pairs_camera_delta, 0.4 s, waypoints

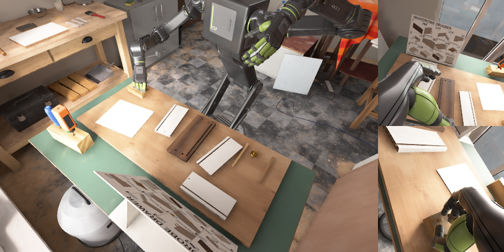R -247 -203 1161, -2 67 75, 7 75 -66, 9, tips 18 30 106, 18 65 107, 6 43 74, -10 40 66, -21 39 60. L 197 -270 701, -69 25 68, 19 -84 51, 96, tips 15 12 123, 21 -106 124, 4 -106 125, -13 -107 122, -28 -104 102. Base. Camera 1594, 1 -67 -74

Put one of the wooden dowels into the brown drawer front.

R: position x=+0 y=+0 z=+0 grip=-7 thumb thumb_x=+0 thumb_y=+5 thumb_z=+0 index index_x=+1 index_y=-6 index_z=+0 middle middle_x=+0 middle_y=+0 middle_z=+0 ring ring_x=+0 ring_y=+0 ring_z=+1 little little_x=+0 little_y=+0 little_z=+0 | L: position x=+0 y=+0 z=+0 rotation rx=-0.1 ry=+0.0 rz=+0.0
